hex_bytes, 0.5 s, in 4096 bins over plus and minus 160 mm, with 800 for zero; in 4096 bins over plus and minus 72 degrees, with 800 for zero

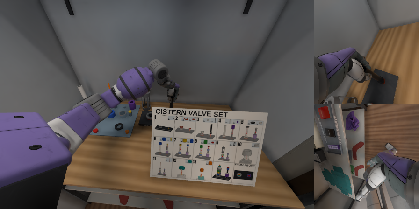R 121 662 -101, -75 12 65, 22 97 6, 96, tips 15 -12 123, 21 106 124, 4 106 125, -13 107 122. L 86 347 498, -1 100 1, -71 0 -71, 12, tips 16 -33 124, 24 -59 126, 5 -60 125, -10 -40 62. Base. Head 35 37. Camera 1339, 0 61 79, 100 0 0

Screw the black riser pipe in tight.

80080080080080080000080080080080080080080080080080080080080B7F77F680F80FD1EFFF7FF7DA7E87FF80F7F17FE80D7F38007F37D7800800800800800
